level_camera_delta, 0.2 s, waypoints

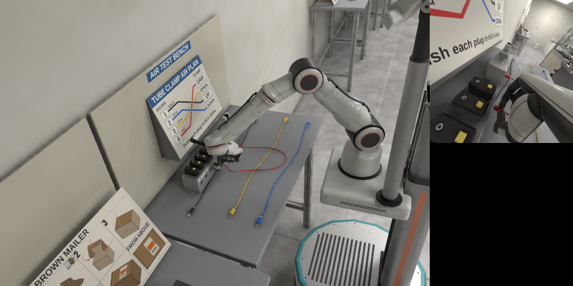R -114 1083 1267, -22 97 10, 47 1 88, 0, tips 24 53 155, 27 79 157, 9 64 89, -15 61 79, -31 59 72. Base. Camera 1122, -8 60 80, 99 13 0

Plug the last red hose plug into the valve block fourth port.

R491500505499502500500t504521488i503480488m500500499r500500500l501500500
